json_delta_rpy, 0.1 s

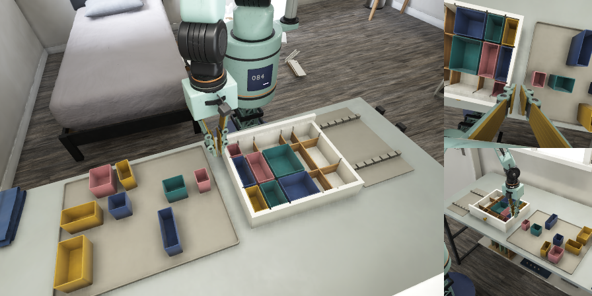R 548 -339 134, 1 1 -100, 5 -100 -1, 13. Camera 1055 -462 713, -64 18 -75, 32 95 -5

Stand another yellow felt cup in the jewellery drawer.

{"arm": {"position": {"x": -7.2, "y": -26.3, "z": -0.5}, "rotation": {"roll": 0.2, "pitch": -0.2, "yaw": 0.8}}}
